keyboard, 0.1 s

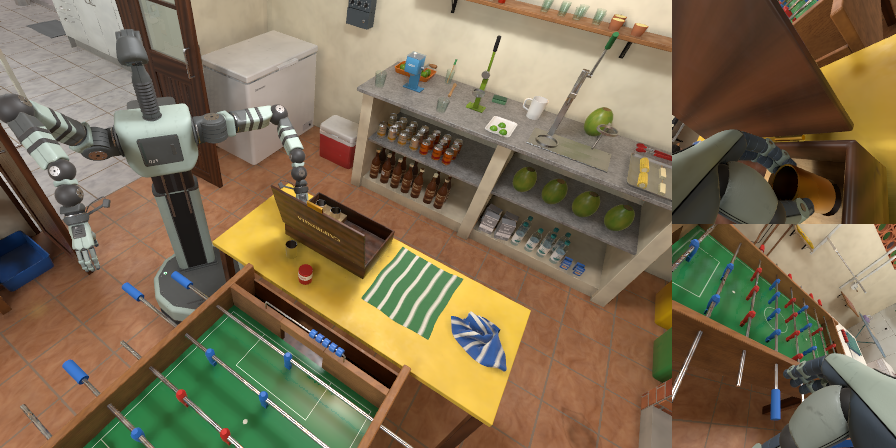R -683 963 749, 0 100 0, 39 0 -92, 81, tips 13 -10 103, 18 89 104, 3 90 105, -11 90 102. L -64 1181 1193, 0 100 -1, -29 1 96, 28, tips 13 -19 104, 20 -59 105, 5 -60 105, -8 -36 46. Base. Camera 1281, 6 71 70, 100 -8 0

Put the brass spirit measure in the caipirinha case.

L> f3 x15
